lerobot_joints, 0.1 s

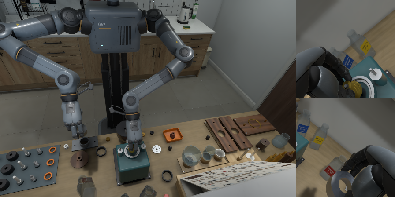R joints 48 80 -73 128 32 -56 79, 537 -211 294, 0 0 -100, 100 2 0, 51, tips 17 13 123, 27 80 125, 6 80 124, -14 43 56. L joints 66 36 -91 93 29 -64 95, 612 10 213, 2 3 -100, -100 -2 -2, 13, tips 17 -32 124, 25 -62 124, 6 -61 125, -14 -43 56. Torso joints 811. Base. Camera 1033 -77 915, -70 23 -68, 24 97 8
{"right_j1.pos": 48.2, "right_j2.pos": 80.1, "right_j3.pos": -73.0, "right_j4.pos": 128.0, "right_j5.pos": 31.6, "right_j6.pos": -56.3, "right_j7.pos": 79.4, "right_grip.pos": 53, "right_thumb_x.pos": 17.2, "right_thumb_y.pos": 12.6, "right_thumb_z.pos": 123.5, "right_index_x.pos": 26.5, "right_index_y.pos": 79.8, "right_index_z.pos": 125.0, "right_middle_x.pos": 5.6, "right_middle_y.pos": 80.1, "right_middle_z.pos": 124.3, "right_ring_x.pos": -13.6, "right_ring_y.pos": 42.8, "right_ring_z.pos": 56.3, "left_j1.pos": 66.5, "left_j2.pos": 35.8, "left_j3.pos": -91.5, "left_j4.pos": 93.4, "left_j5.pos": 28.9, "left_j6.pos": -64.3, "left_j7.pos": 94.6, "left_grip.pos": 14, "left_thumb_x.pos": 16.7, "left_thumb_y.pos": -31.7, "left_thumb_z.pos": 124.0, "left_index_x.pos": 24.9, "left_index_y.pos": -62.0, "left_index_z.pos": 124.2, "left_middle_x.pos": 5.6, "left_middle_y.pos": -61.1, "left_middle_z.pos": 124.5, "left_ring_x.pos": -13.6, "left_ring_y.pos": -42.9, "left_ring_z.pos": 56.3, "t1.pos": 810.7, "forward.pos": 0.0, "left.pos": 0.0, "turn_left.pos": 0.0}

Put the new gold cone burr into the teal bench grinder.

{"right_j1.pos": 48.2, "right_j2.pos": 80.2, "right_j3.pos": -73.0, "right_j4.pos": 128.2, "right_j5.pos": 31.5, "right_j6.pos": -56.4, "right_j7.pos": 79.4, "right_grip.pos": 38, "right_thumb_x.pos": 18.8, "right_thumb_y.pos": 33.7, "right_thumb_z.pos": 120.4, "right_index_x.pos": 26.6, "right_index_y.pos": 70.8, "right_index_z.pos": 124.3, "right_middle_x.pos": 5.6, "right_middle_y.pos": 69.8, "right_middle_z.pos": 122.3, "right_ring_x.pos": -13.5, "right_ring_y.pos": 42.9, "right_ring_z.pos": 56.4, "left_j1.pos": 65.3, "left_j2.pos": 34.5, "left_j3.pos": -92.4, "left_j4.pos": 91.1, "left_j5.pos": 27.4, "left_j6.pos": -62.8, "left_j7.pos": 95.5, "left_grip.pos": 0, "left_thumb_x.pos": 18.1, "left_thumb_y.pos": -44.8, "left_thumb_z.pos": 120.5, "left_index_x.pos": 24.5, "left_index_y.pos": -56.5, "left_index_z.pos": 122.5, "left_middle_x.pos": 5.6, "left_middle_y.pos": -54.5, "left_middle_z.pos": 121.9, "left_ring_x.pos": -13.5, "left_ring_y.pos": -43.0, "left_ring_z.pos": 56.4, "t1.pos": 811.5, "forward.pos": 0.0, "left.pos": 0.0, "turn_left.pos": 0.0}
